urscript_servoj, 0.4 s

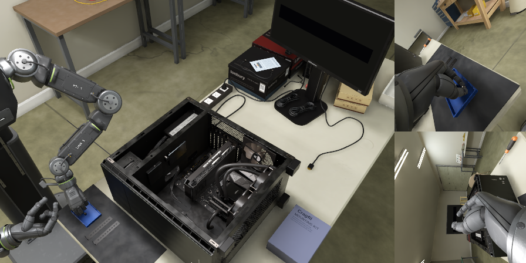R joints 88 41 -116 97 71 40 142, 545 -12 411, -14 82 55, 84 39 -37, 8, tips 12 25 105, 13 54 106, 5 37 62, -8 34 55, -18 33 50. L joints 42 41 -103 116 -5 -66 90, 345 84 17, 0 0 -100, -97 25 0, 0, tips 13 -31 105, 14 -48 106, 5 -37 59, -8 -34 53, -18 -33 48. Torso joints 780. Base. Camera 1150 -91 1169, -47 50 -73, 75 66 -2
servoj([1.5316, 0.7218, -2.0211, 1.7002, 1.2431, 0.6979, 2.4772]) # right
rq_move(230) # right
set_thumb([0.012, 0.025, 0.105]) # right
set_index([0.013, 0.054, 0.106]) # right
set_middle([0.005, 0.037, 0.062]) # right
set_ring([-0.008, 0.034, 0.055]) # right
set_little([-0.018, 0.033, 0.050]) # right
servoj([0.7339, 0.7118, -1.8017, 2.0209, -0.0838, -1.1549, 1.5657]) # left
rq_move(255) # left
set_thumb([0.013, -0.031, 0.105]) # left
set_index([0.014, -0.048, 0.106]) # left
set_middle([0.005, -0.037, 0.059]) # left
set_ring([-0.008, -0.034, 0.053]) # left
set_little([-0.018, -0.033, 0.048]) # left
set_torso([0.780])
set_base([0.000, 0.000, 0.0000])

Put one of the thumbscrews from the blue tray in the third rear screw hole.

servoj([1.5333, 0.7229, -2.0205, 1.7025, 1.2439, 0.6961, 2.4770]) # right
set_index([0.012, 0.054, 0.106]) # right
set_ring([-0.008, 0.034, 0.056]) # right
set_little([-0.018, 0.033, 0.049]) # right
servoj([0.7907, 0.7447, -1.7990, 2.1353, -0.0238, -1.2270, 1.5400]) # left
set_thumb([0.013, -0.034, 0.105]) # left
set_index([0.014, -0.045, 0.105]) # left
set_middle([0.005, -0.037, 0.060]) # left
set_ring([-0.009, -0.035, 0.052]) # left
set_torso([0.779])
